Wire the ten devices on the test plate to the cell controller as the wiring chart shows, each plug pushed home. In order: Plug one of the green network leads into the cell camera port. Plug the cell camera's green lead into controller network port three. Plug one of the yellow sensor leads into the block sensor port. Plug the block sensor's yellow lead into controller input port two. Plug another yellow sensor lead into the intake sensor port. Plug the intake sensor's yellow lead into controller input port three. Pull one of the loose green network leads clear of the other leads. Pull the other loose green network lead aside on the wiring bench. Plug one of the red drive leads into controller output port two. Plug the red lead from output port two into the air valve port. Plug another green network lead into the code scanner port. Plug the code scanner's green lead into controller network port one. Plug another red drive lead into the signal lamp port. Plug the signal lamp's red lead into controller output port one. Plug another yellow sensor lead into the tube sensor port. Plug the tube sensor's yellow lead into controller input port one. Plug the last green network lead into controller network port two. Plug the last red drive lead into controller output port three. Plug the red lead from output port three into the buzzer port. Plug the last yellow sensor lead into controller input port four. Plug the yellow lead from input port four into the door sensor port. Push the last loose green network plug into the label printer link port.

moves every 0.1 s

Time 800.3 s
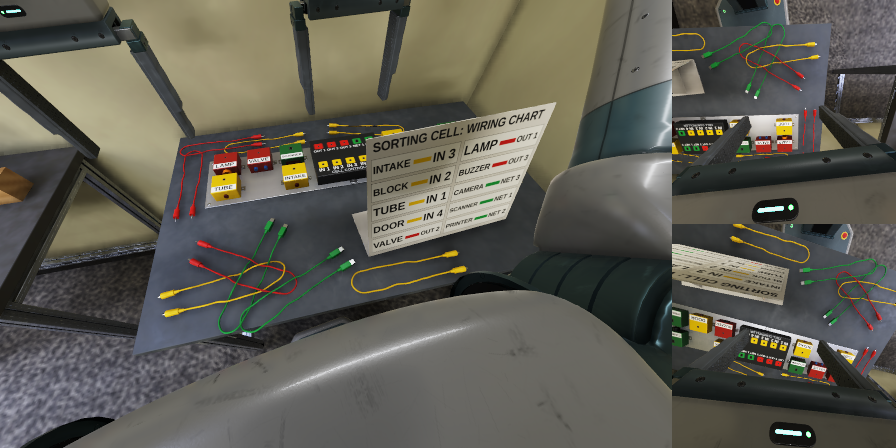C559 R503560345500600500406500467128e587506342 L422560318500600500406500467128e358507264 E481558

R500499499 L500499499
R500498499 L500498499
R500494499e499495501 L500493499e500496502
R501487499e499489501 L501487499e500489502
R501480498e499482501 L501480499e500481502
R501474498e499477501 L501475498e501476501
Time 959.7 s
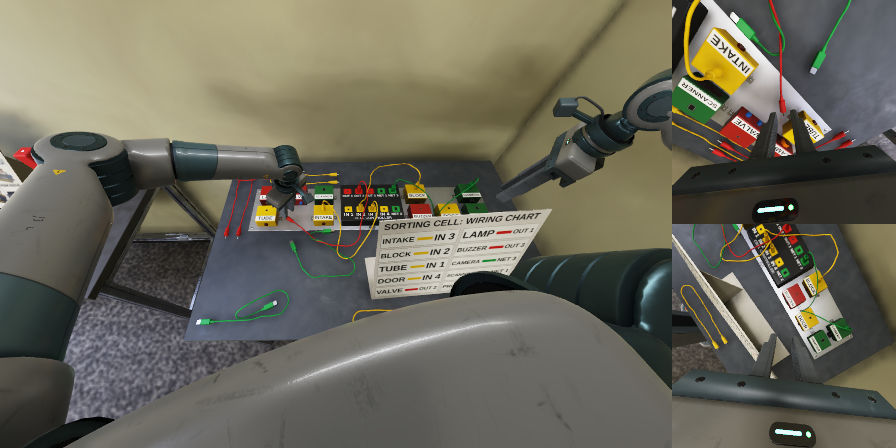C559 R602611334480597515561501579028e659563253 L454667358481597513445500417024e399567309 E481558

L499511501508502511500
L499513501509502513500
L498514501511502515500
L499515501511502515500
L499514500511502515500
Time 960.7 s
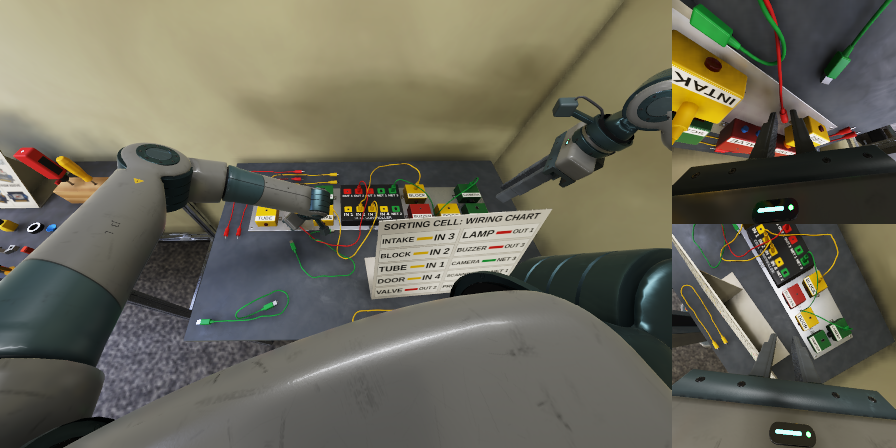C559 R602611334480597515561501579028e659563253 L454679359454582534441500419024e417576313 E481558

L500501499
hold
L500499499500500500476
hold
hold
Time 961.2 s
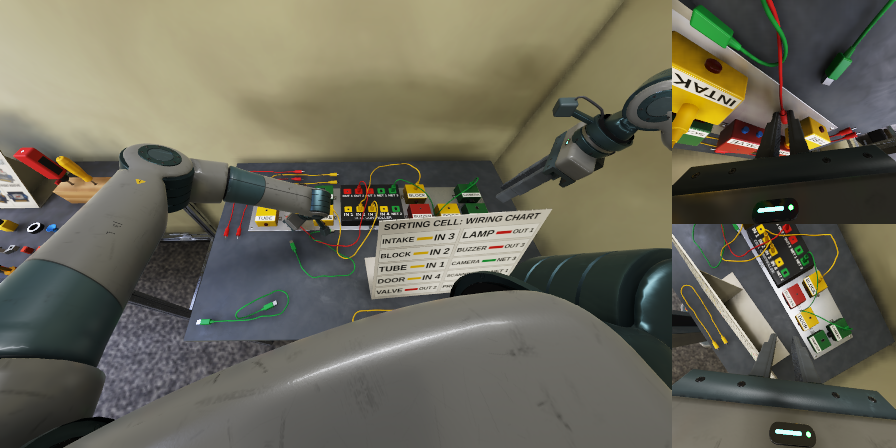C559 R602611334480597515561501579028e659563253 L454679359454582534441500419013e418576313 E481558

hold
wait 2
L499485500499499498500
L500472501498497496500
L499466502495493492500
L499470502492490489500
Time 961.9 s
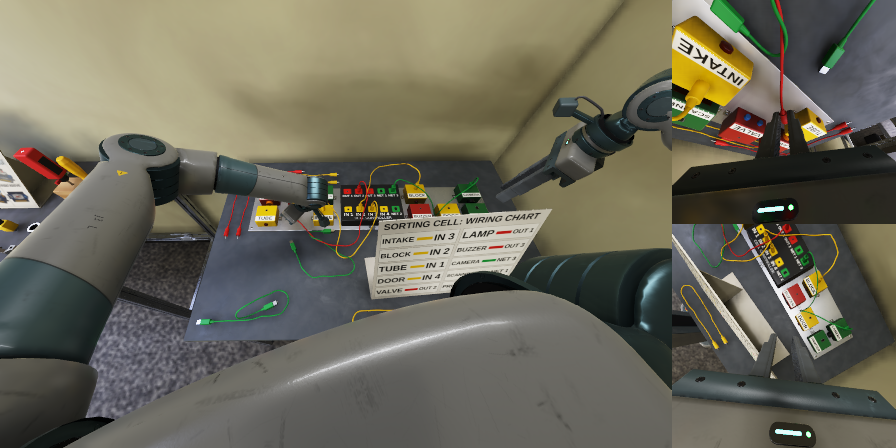C559 R602611334480597515561501579028e659563253 L454671359457586529445501417013e414571314 E481558

L499474502491487486500
L500476502491487484500
L500476502492486484500
L500476502493487483500
L501477502493487483500
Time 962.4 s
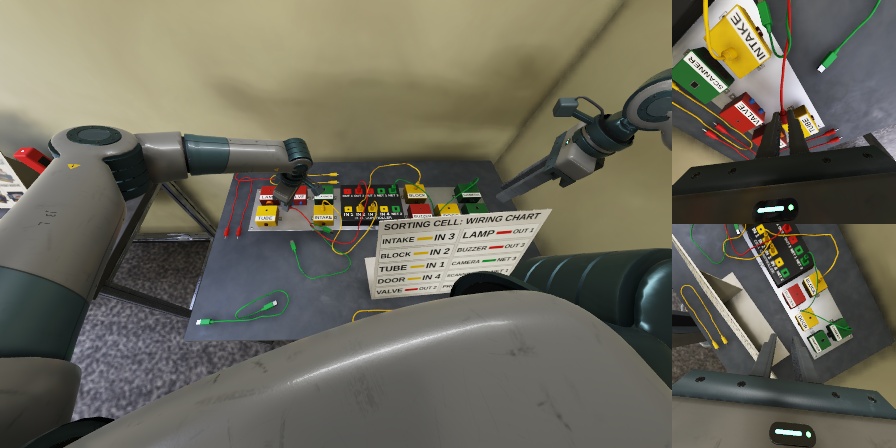C559 R602611334480597515561501579028e659563253 L454661360475596511462500407013e404566312 E481558

L501477503494487483500
L500478504495486483500
L500478504495486482500
L501478505496486482500
L501478506497487482500
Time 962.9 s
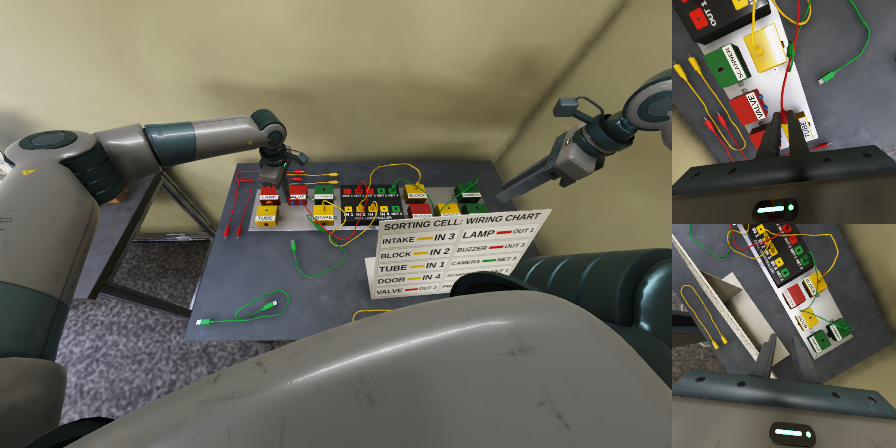C559 R602611334480597515561501579028e659563253 L455652363499600500482500402013e394565308 E481558

L501478507498487482500
L501479508498487482500
L502480510499486481500
L502482511500486481500
L503484513501487481500
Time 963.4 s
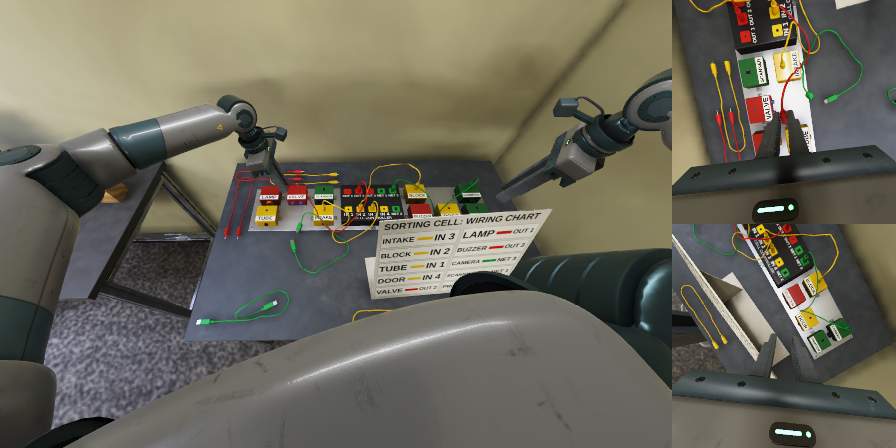C559 R602611334480597515561501579028e659563253 L456644367526597501502500400013e385568302 E481558

L502486515501487482500
L503490518502487482500
L504494519502486482500
L504498520504486482500e490520488
L504501520504486482500
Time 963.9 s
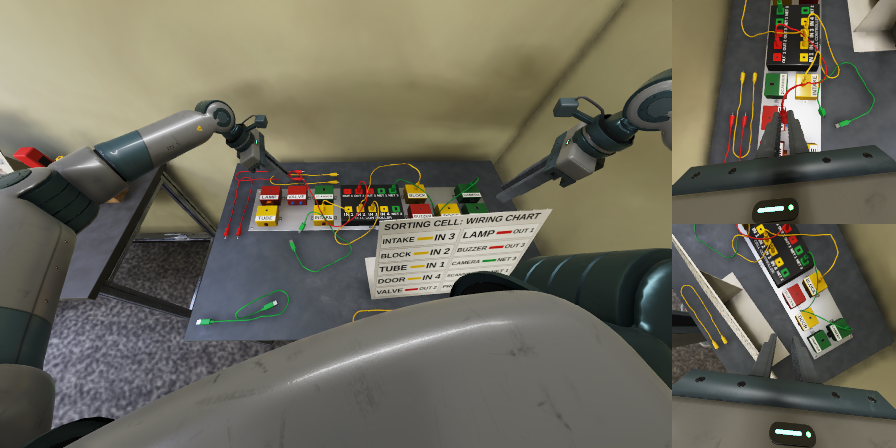C559 R602611334480597515561501579028e659563253 L457641375549587511522500402013e379574297 E481558

L504503519505486482500
L504506519506486482500
L503510517507486482500
L503513515508487482500
L502516513508486483500
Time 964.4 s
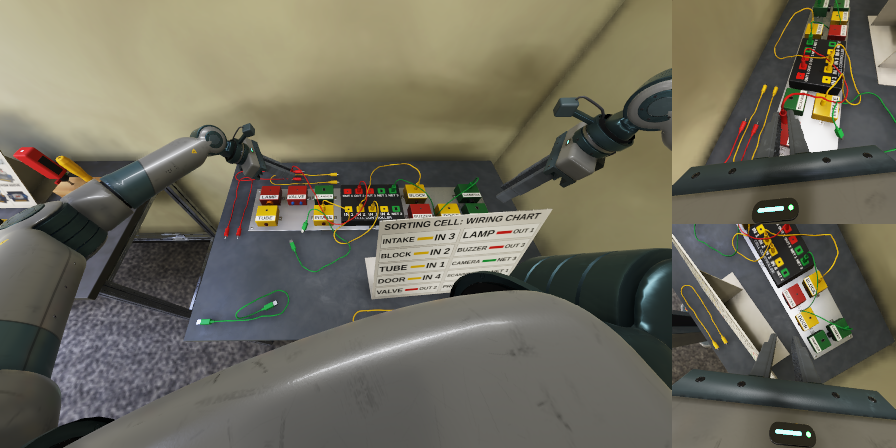C559 R602611334480597515561501579028e659563253 L460645383566570529541500409013e376587290 E481558

L501520511508487484500
L501526508507489488500
L500530506505493492500
L500523503
hold
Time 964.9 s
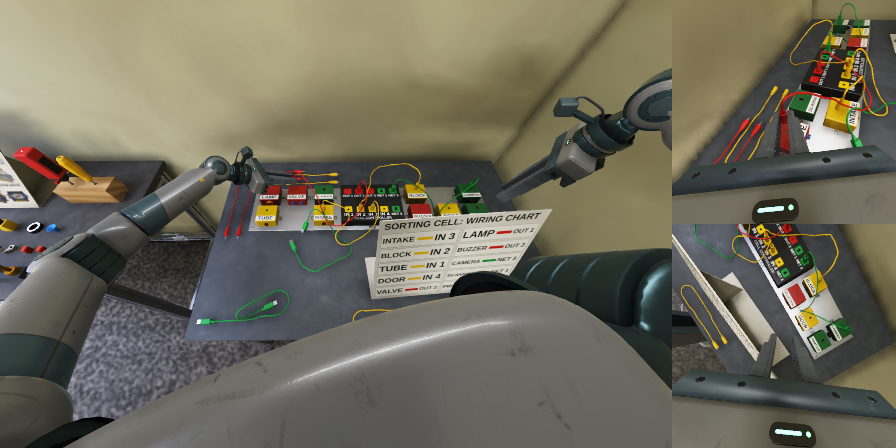C559 R602611334480597515561501579028e659563253 L460656387570557542551500414013e378602282 E481558

L500503500
hold
hold
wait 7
L499500499
L499506500
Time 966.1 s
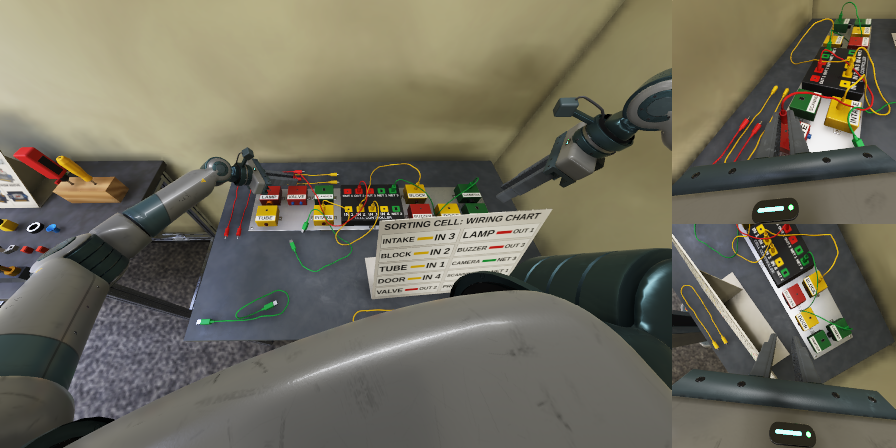C559 R602611334480597515561501579028e659563253 L460656387570557542551500414013e378603282 E481558

L498514500
L498519500
L498519500
L499516499
L500514499
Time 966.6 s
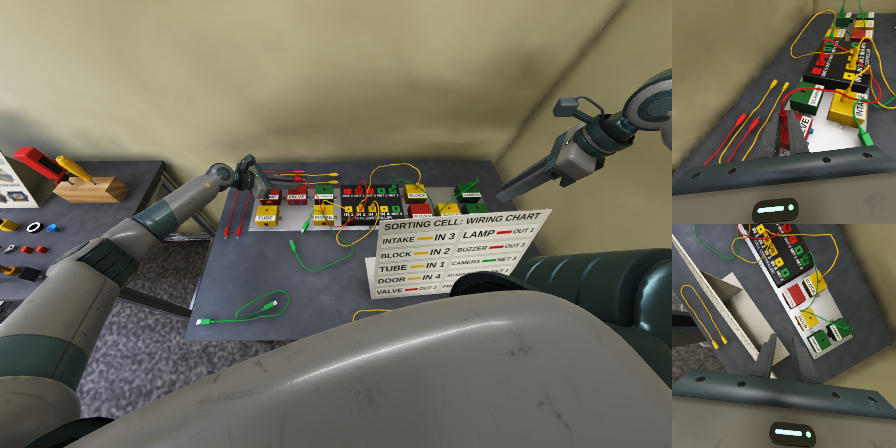C559 R602611334480597515561501579028e659563253 L459664388570557542551500414013e381607282 E481558

L500513499
L499514498
L499515498
L499512499
L499512499
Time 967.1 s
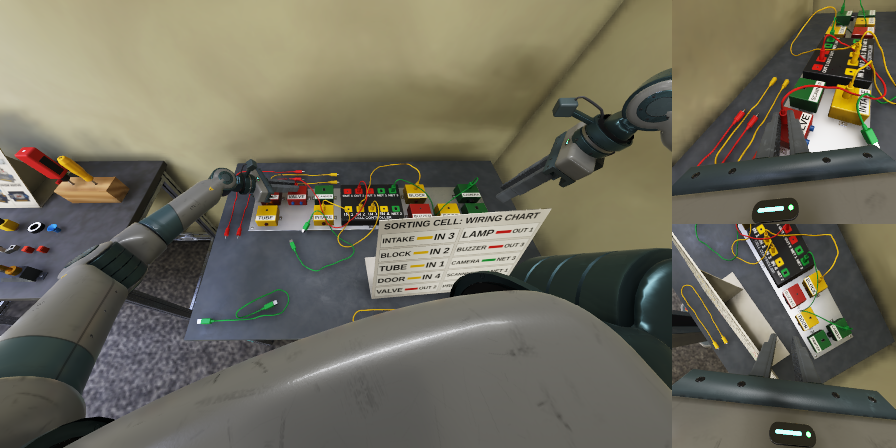C559 R602611335480597515561500579028e659564254 L459667388571556543551500414013e383610282 E481558

L499511499
L499510499
L499511499
hold
hold
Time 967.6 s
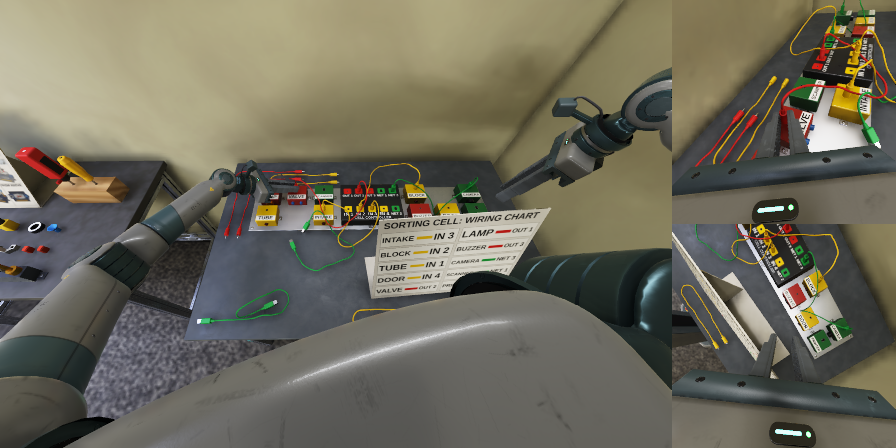C559 R602611335480597515561500579028e659563255 L459668389571556542551500414013e384610282 E481558

L499505498
L499500498499499502515
L499499498
hold
hold
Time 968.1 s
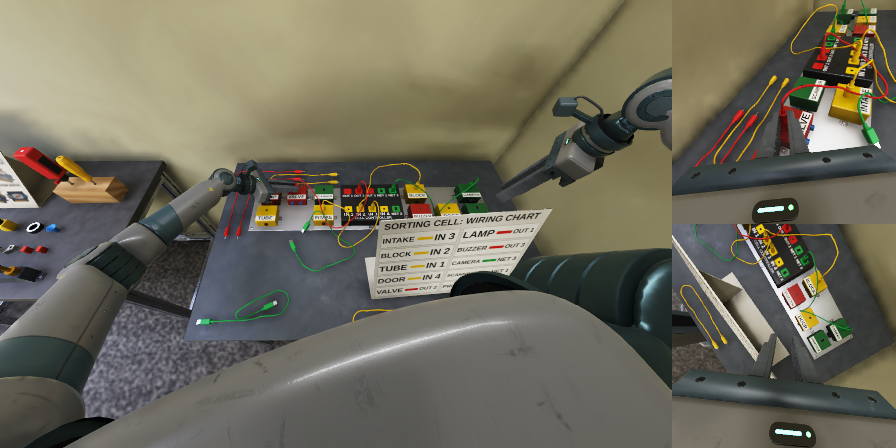C559 R602611334480597515561501579028e659563253 L460667388571557543552500414013e383609281 E481558

hold
hold
hold
hold
L498496498
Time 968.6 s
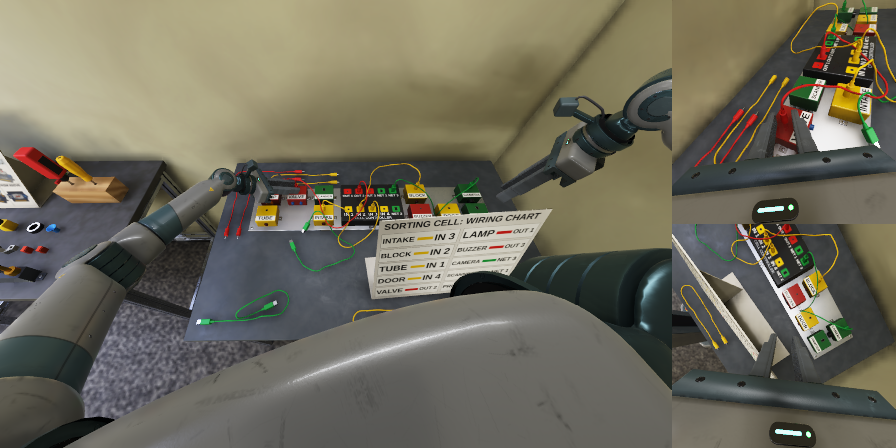C559 R602611334480597515561501579028e659563253 L459667388570557543552500414028e383609281 E481558

L493485495
L485472490500501500500
L480462485498504503500
L479459482496508506500
L484464482495513510500
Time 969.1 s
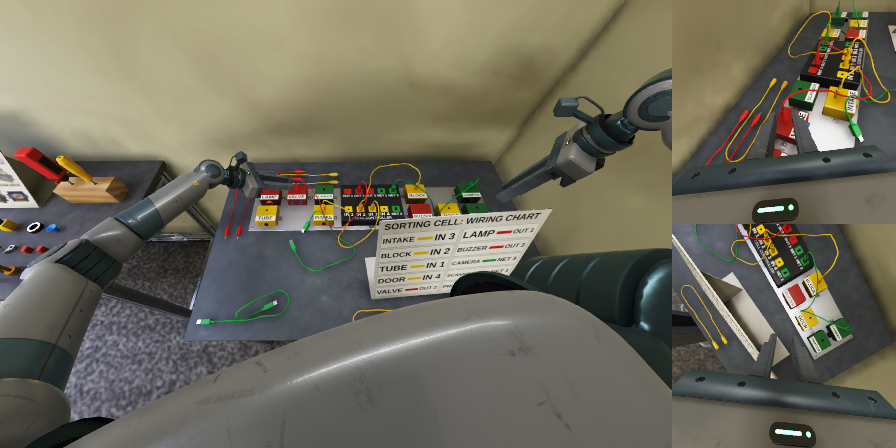C559 R602611334480597515561501579028e659563253 L454657384570560539549500413028e374601280 E481558

L489472483494516512500
L492479483494517514500
L494482481494518515500
L495484479495518515500
L496486478496518515500
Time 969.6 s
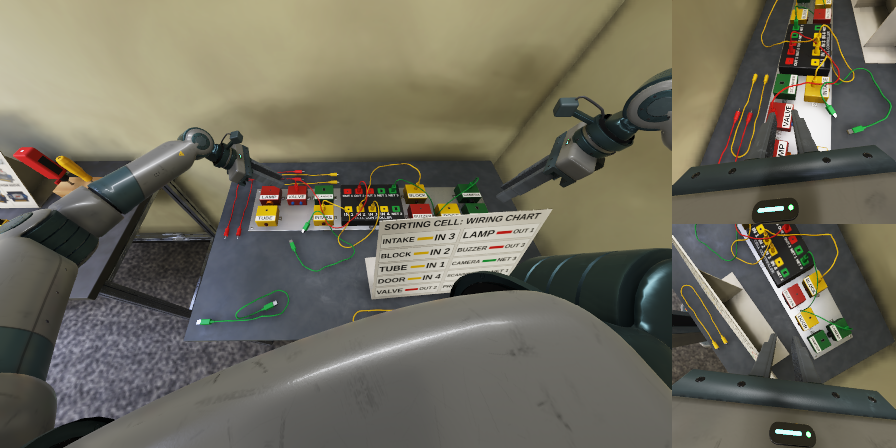C559 R602611334480597515561501579028e659563253 L450647376563576518526501404028e373587287 E481558

L498489477497517515500
L499491477497517516500
L501493476498517516500
L502494476499518516500
L503497475500518516500
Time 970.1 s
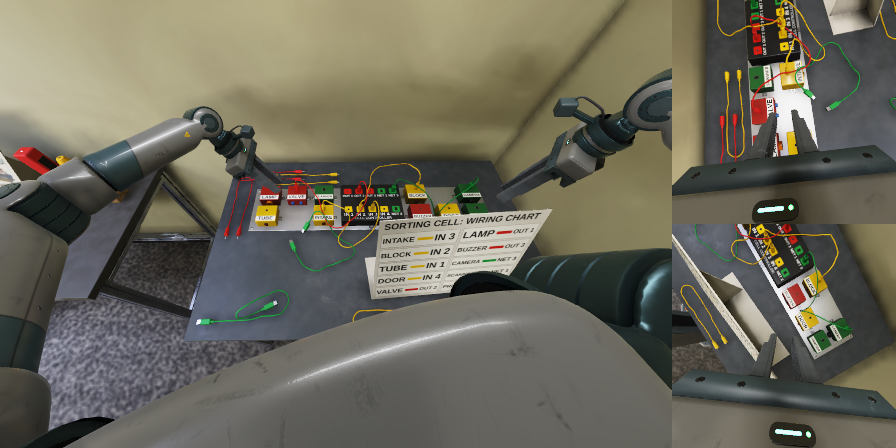C559 R602611334480597515561501579028e659563253 L450644367546589501501501400028e375577293 E481558

L504498475501518516500
L504499475502517516500
L505500475502517516500
L505501476503517515500
L506502476504517515500
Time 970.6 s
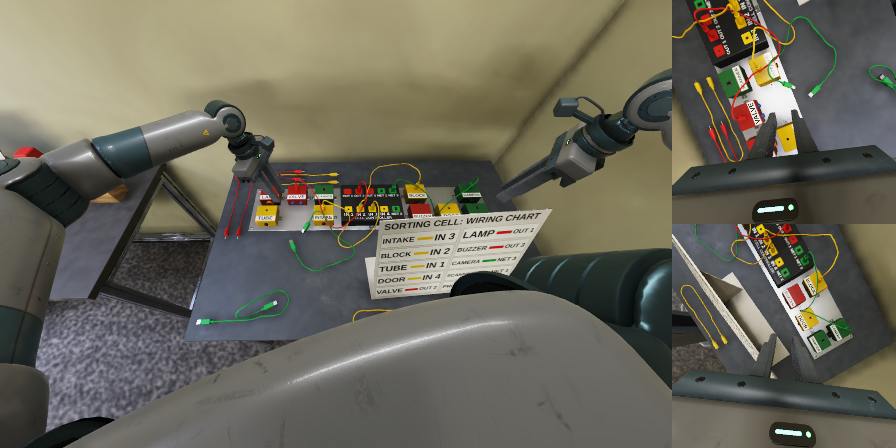C559 R602611334480597515561501579028e659563253 L452644357523597495475501403028e379569298 E481558

L507503476505517515500
L507504476505517515500
L506504476506517514500
L506505476507517514500
L506506477508517513500
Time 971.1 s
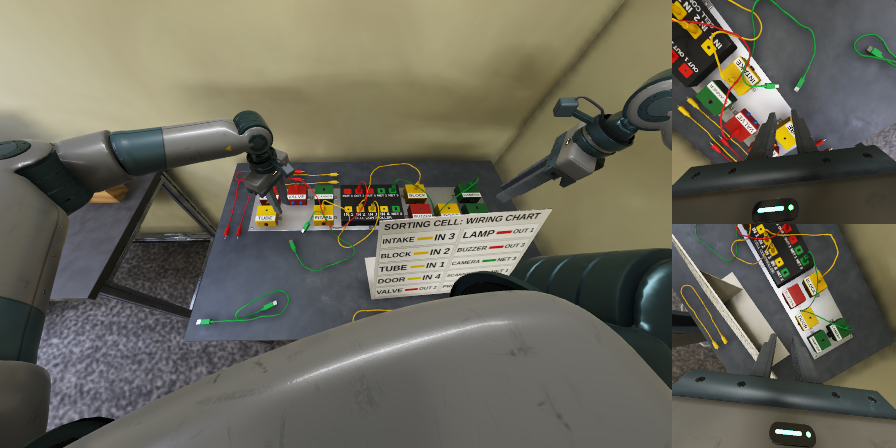C559 R602611334480597515561501579028e659563253 L455646347501600500452501412028e383565302 E481558

L506507477508518513500
L506509478509518512500
L506510478510517512500e517495510
L505511479510517512500
L505512480511517511500
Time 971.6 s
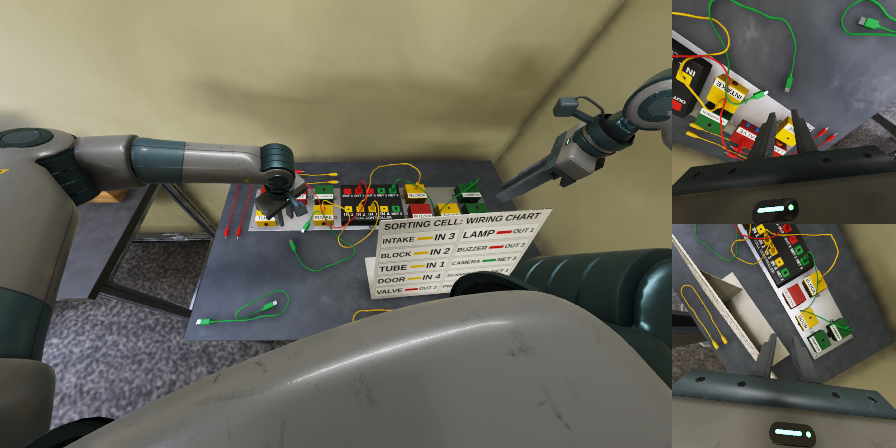C559 R602611334480597515561501579028e659563253 L458650338484597516431501428028e389562306 E481558

L505514481511517511500
L505516482512517510500
L504519484513517509500
L504521486513517508500
L504526486510514506500
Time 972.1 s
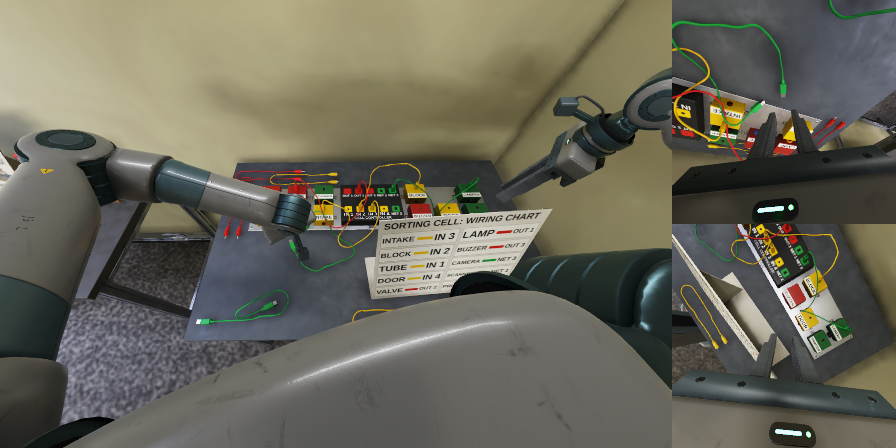C559 R602611334480597515561501579028e659563253 L460658332477590538415501448028e396566308 E481558

L504528487508510504500
L502522490
L501511494502502501500
hold
L499500499
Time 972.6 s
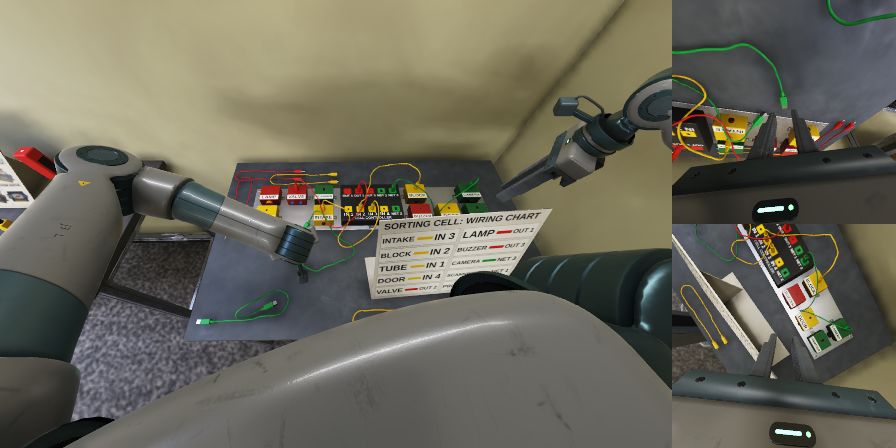C559 R602611334480597515561501579028e659563253 L461666328478586546410500456028e400573309 E481558

hold
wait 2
L498503501504500502500
L497507503508500504500
L497512504512500506500
L497514504515500507500
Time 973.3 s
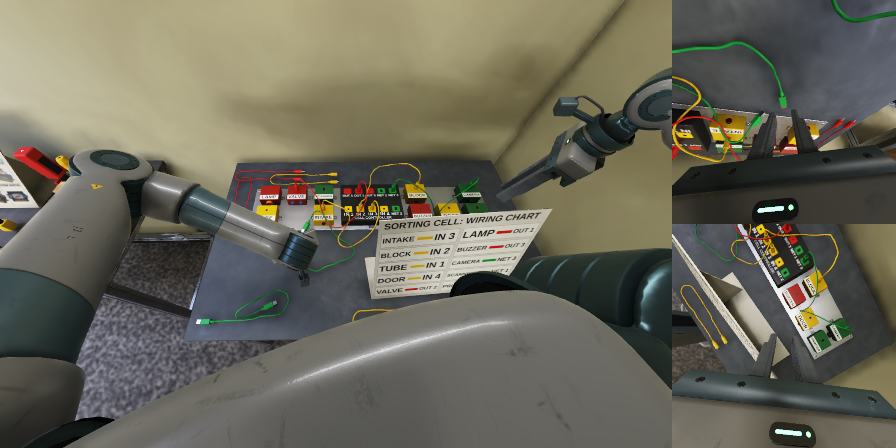C559 R602611334480597515561501579028e659563253 L460668330474581552410500456028e403576309 E481558

L497515503517500508500
L497515503518500509500
L497515502517500508500
L499515501515501507500
L499516500510501505500
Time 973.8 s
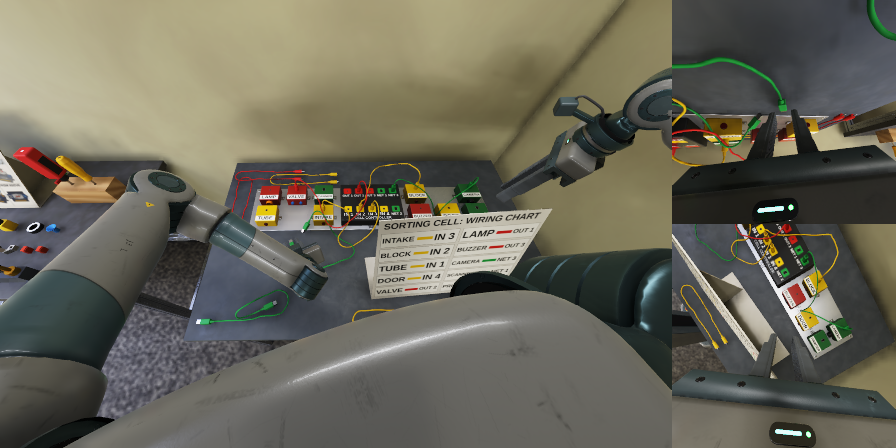C559 R602611334480597515561501579028e659563253 L459675331466563570410500456028e414589308 E481558

L499516499506500503500
L499511499
hold
hold
hold
L500500499500500500472
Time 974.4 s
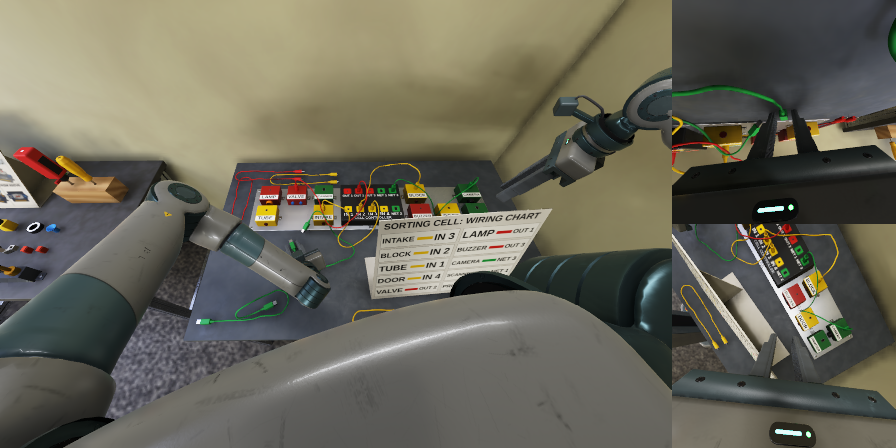C559 R602611334480597515561501579028e659563254 L459679331464558573410500456028e417593307 E481558

hold
hold
hold
hold
hold
L499484498499499499500
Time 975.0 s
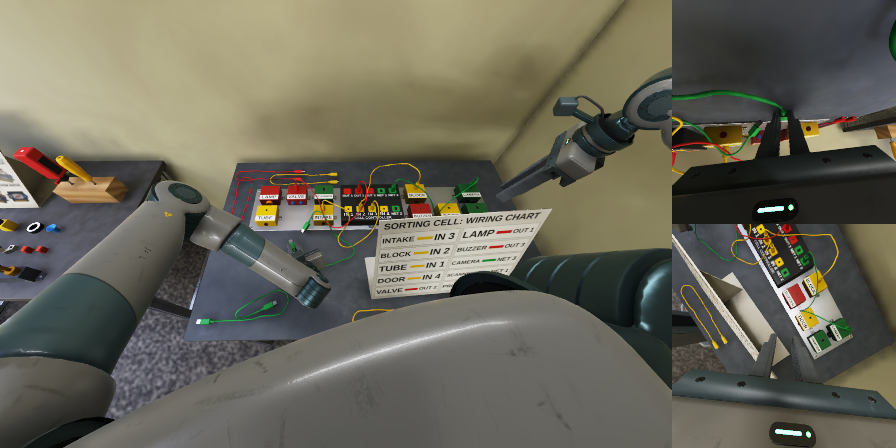C559 R602611334480597515561501579028e659563254 L459679331464558573410500456013e417593307 E481558

L499468498497498498500
L497456498493494496500e490458514
L495454495488490494500e486450514
L492456492486487492500
L489458488485486490500
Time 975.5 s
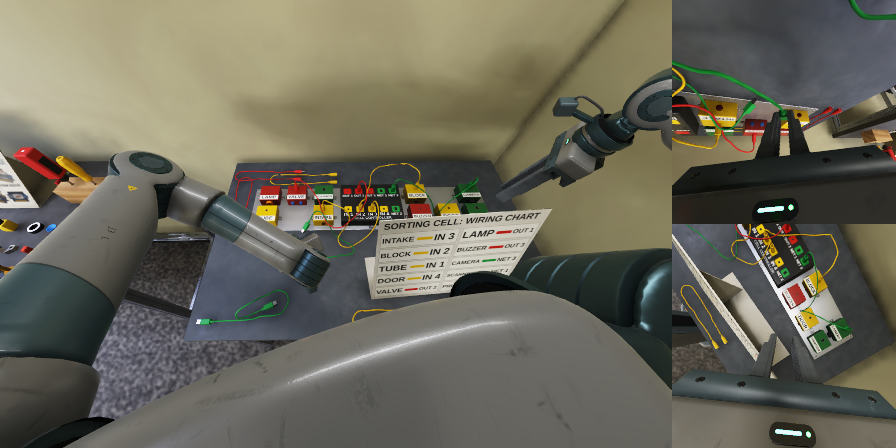C559 R602611334480597515561501579028e659563253 L457662330462571559416500446013e412579311 E481558

L485462486485486489500e467455500
L482463484485486489500e467455497
L481465482486485488500e461459492
L480467480486485487500e455468485
L478469479487485487500
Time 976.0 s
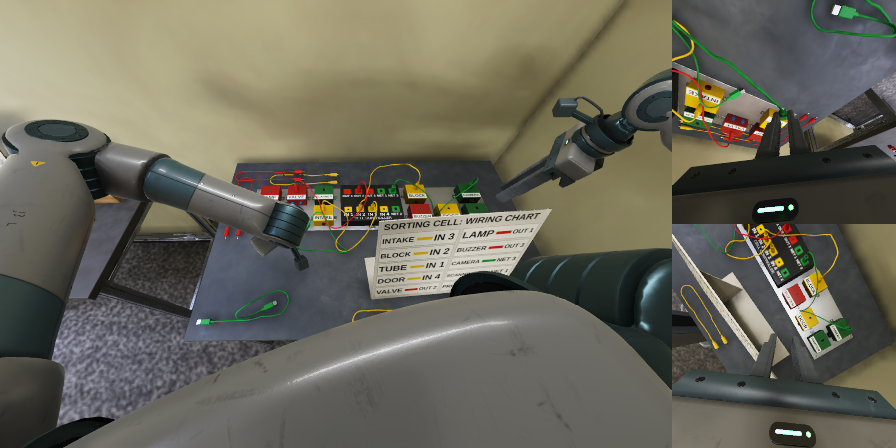C559 R602612334480597515561501579028e659563253 L450648323466587535429501429013e395562309 E481558

L477471478487486486500
L476472477488486486500
L475473476488486485500
L475474476489486485500
L475474476489486485500e446493456
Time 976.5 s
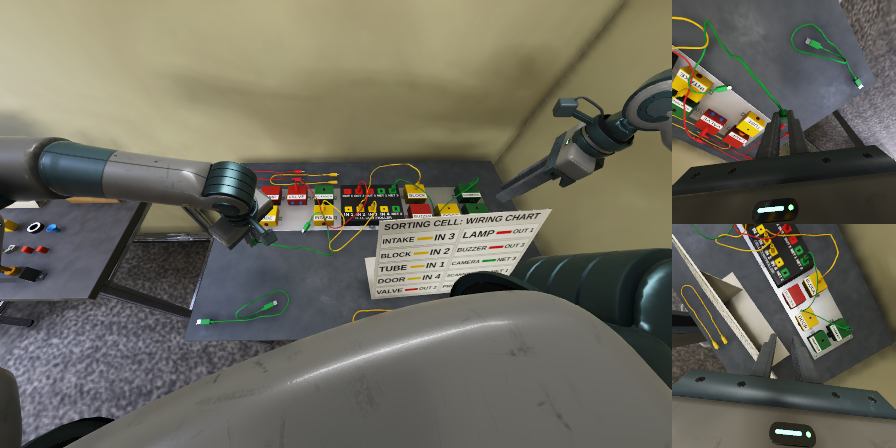C559 R602611334480597515561501579028e659563253 L440636313481597513446500416013e373554296 E481558

L475475476490486484500e448499451
L475475475491486484500e449498447
L474475475492486483500
L474475475493486483500
L473474475493486483500
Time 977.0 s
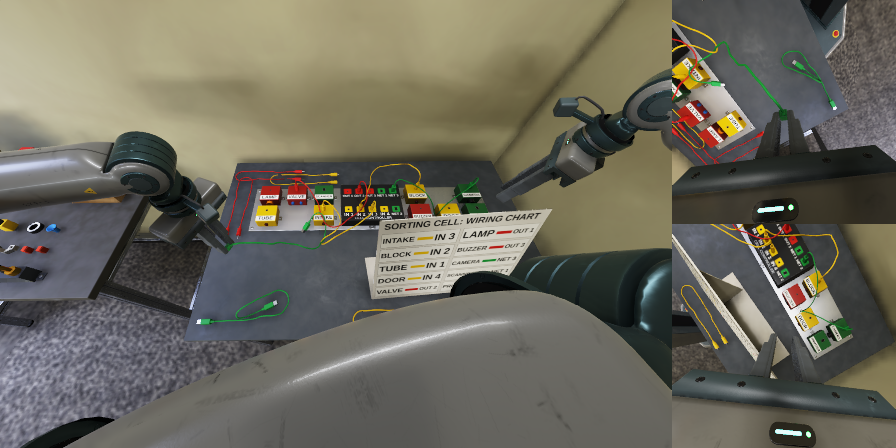C559 R602611334480597515561501579028e659563253 L430625303505600499464501407013e351552272 E481558

L473473474494487483500
L473473473496490487500
L474475475497494492500
L482482482
hold
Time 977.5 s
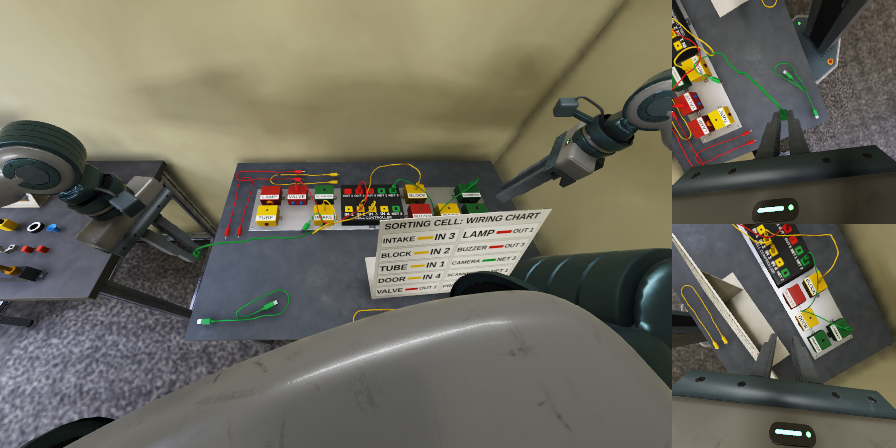C559 R602611335480597515561500579028e660564254 L420615294519598495475500403013e339550248 E481558

L497497496
hold
hold
hold
hold
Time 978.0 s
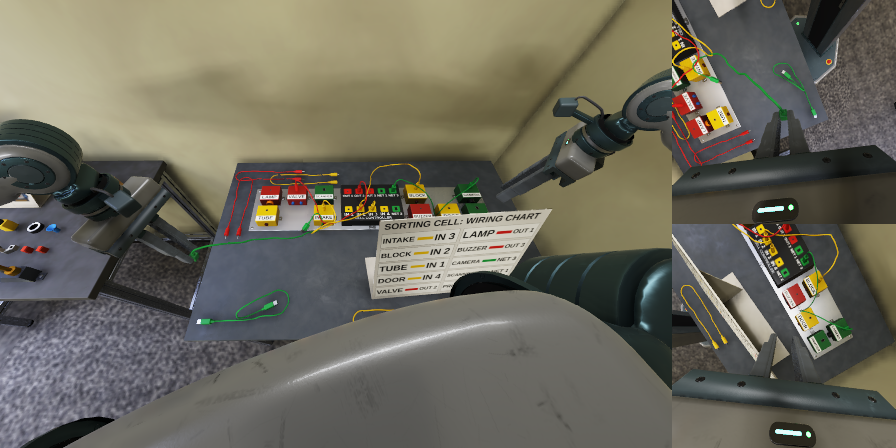C559 R602611334480597515561501579028e659563254 L419615294519598495475500403013e338549247 E481558

hold
hold
L500500499
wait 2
L493493493
L485487489
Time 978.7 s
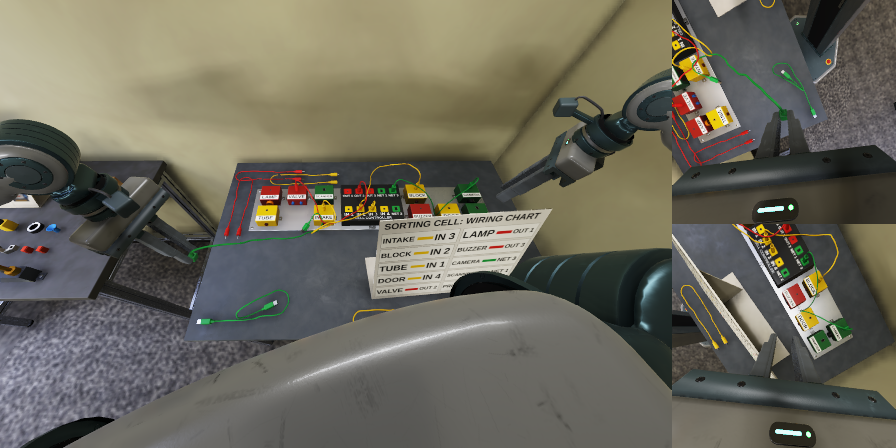C559 R602611334480597515561501579028e659563253 L418614293519598495475500403013e338549246 E481558

L479483485
L476481483e491489467
L476481482
L476481483
L477481484
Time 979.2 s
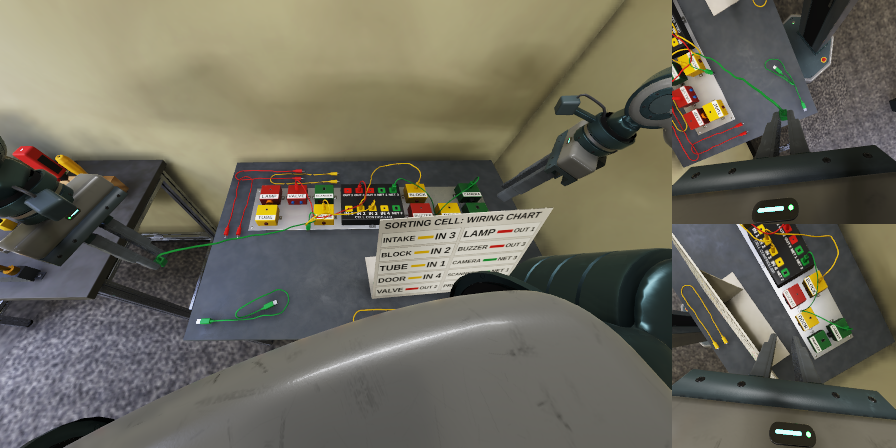C559 R602610334480597515561501579028e659563254 L409606286519598495475500403013e334545232 E481558

L478483485
L485488489
L492493493
L497497497
hold
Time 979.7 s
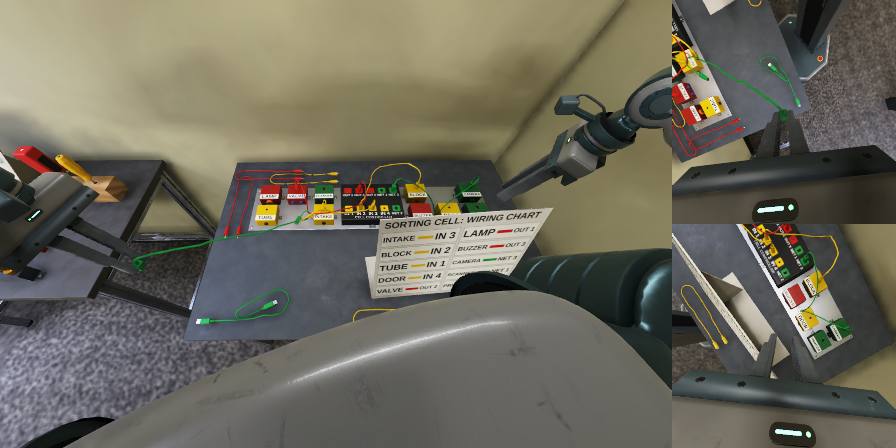C559 R602610335480597515561501579028e659563254 L404602283519598495475500403013e333544225 E481558

hold
hold
hold
hold
hold
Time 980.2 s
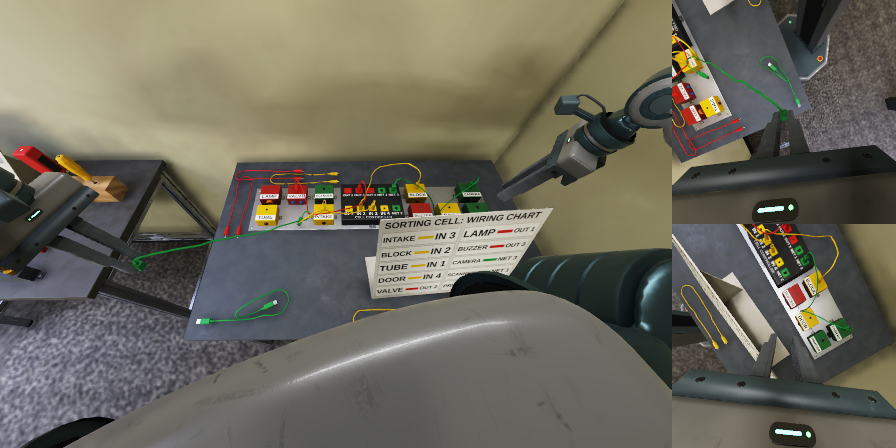C559 R602610335480597515561501579028e659563254 L404602283519598495475500403013e333544225 E481558

hold
hold
hold
hold
hold
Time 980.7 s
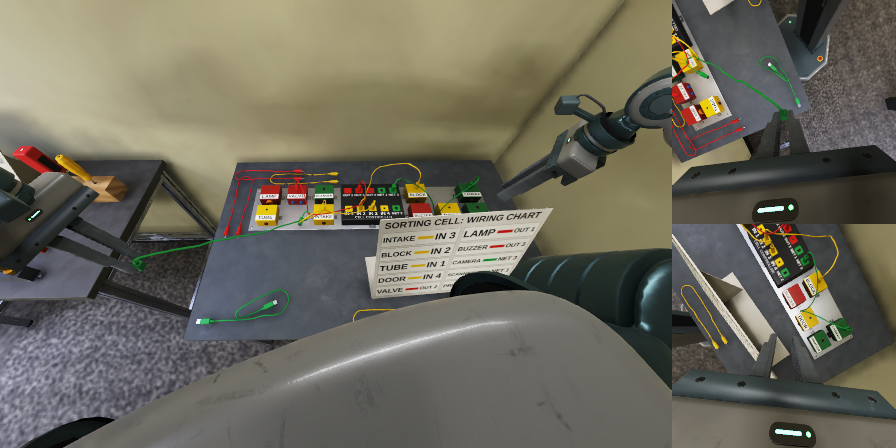C559 R602610335480597515561501579028e659563254 L404602283519598495475500403013e333544225 E481558

hold
hold
hold
hold
hold
